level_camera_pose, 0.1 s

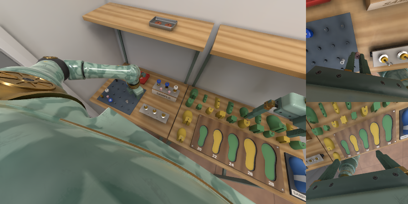R 402 338 113, 0 100 0, 84 0 -54, 110. L -105 566 378, 1 100 0, 64 0 -77, 14. Base. Head 32 59. Camera 631, 0 86 51, 100 0 0
R601585278500600500584500446110 L474641344501600500564500423014 B500500500 E500500

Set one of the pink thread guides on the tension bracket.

L482636336500600500570500429009
